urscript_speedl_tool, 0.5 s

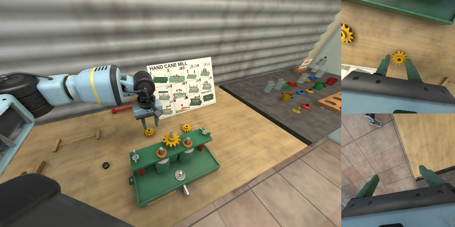R 440 164 158, 0 100 -1, -23 1 97, 110. L -92 389 361, 0 100 0, -93 0 -36, 42. Base. Head 17 41. Camera 472, 0 66 75, 100 0 0

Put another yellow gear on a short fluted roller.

speedl(in_tool([0.000, 0.000, 0.000, 0.00, 0.00, 0.00]), a=5) # right
rq_move(0) # right
speedl(in_tool([-0.046, 0.014, 0.066, 0.00, 0.00, 0.05]), a=5) # left
rq_move(157) # left
set_base([0.000, 0.000, 0.000])
set_head([0.00, 0.00])
